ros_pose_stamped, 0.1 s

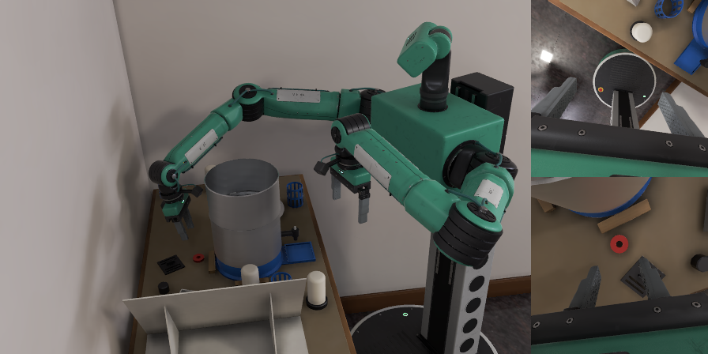R 722 -297 132, -16 11 -98, 57 82 0, 52. L 403 127 360, 1 -1 -100, 0 -100 1, 110. Base. Camera 1042 1126 1150, -33 -79 -51, -90 42 -6
right_pose: {position: {x: 0.7217, y: -0.2971, z: 0.1321}, orientation: {x: -0.296, y: -0.950, z: -0.029, w: 0.095}}
right_gripper: {position: 0.0517}
left_pose: {position: {x: 0.4032, y: 0.1274, z: 0.3598}, orientation: {x: 1.000, y: 0.000, z: 0.003, w: 0.003}}
left_gripper: {position: 0.1100}
base: {forward: 0.0000, left: 0.0000, turn_left: 0.000}

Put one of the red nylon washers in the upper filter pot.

right_pose: {position: {x: 0.7142, y: -0.2944, z: 0.0898}, orientation: {x: -0.377, y: -0.920, z: -0.040, w: 0.095}}
left_pose: {position: {x: 0.4033, y: 0.1275, z: 0.3597}, orientation: {x: 1.000, y: 0.000, z: 0.003, w: 0.004}}
base: {forward: 0.0001, left: 0.0000, turn_left: 0.000}
